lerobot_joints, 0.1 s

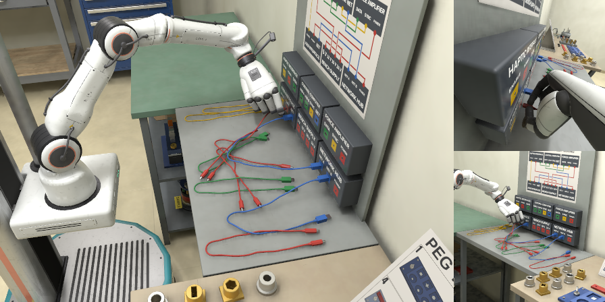R joints -26 36 73 -74 89 113, 765 133 52, 43 -4 -90, -1 -100 4, 0, tips 23 54 154, 26 78 157, 9 64 89, -14 61 79, -31 59 72. Torso joints 320. Base. Camera 428 -953 775, 11 78 -62, 99 -16 -3
{"j1.pos": -25.5, "j2.pos": 35.9, "j3.pos": 73.5, "j4.pos": -74.1, "j5.pos": 89.3, "j6.pos": 113.1, "grip.pos": 0, "thumb_x.pos": 23.1, "thumb_y.pos": 53.6, "thumb_z.pos": 154.4, "index_x.pos": 26.3, "index_y.pos": 78.3, "index_z.pos": 156.6, "middle_x.pos": 9.3, "middle_y.pos": 63.9, "middle_z.pos": 88.5, "ring_x.pos": -14.4, "ring_y.pos": 61.3, "ring_z.pos": 78.9, "little_x.pos": -31.3, "little_y.pos": 59.3, "little_z.pos": 71.5, "t1.pos": 320.1, "forward.pos": 0.0, "left.pos": 0.0, "turn_left.pos": 0.0}

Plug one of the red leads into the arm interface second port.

{"j1.pos": -25.5, "j2.pos": 37.5, "j3.pos": 70.9, "j4.pos": -74.6, "j5.pos": 91.6, "j6.pos": 112.3, "grip.pos": 0, "thumb_x.pos": 29.0, "thumb_y.pos": 77.5, "thumb_z.pos": 140.4, "index_x.pos": 30.8, "index_y.pos": 55.6, "index_z.pos": 141.7, "middle_x.pos": 9.3, "middle_y.pos": 63.9, "middle_z.pos": 87.8, "ring_x.pos": -14.7, "ring_y.pos": 61.4, "ring_z.pos": 78.6, "little_x.pos": -30.6, "little_y.pos": 59.2, "little_z.pos": 71.7, "t1.pos": 320.1, "forward.pos": 0.1, "left.pos": -0.1, "turn_left.pos": 0.0}
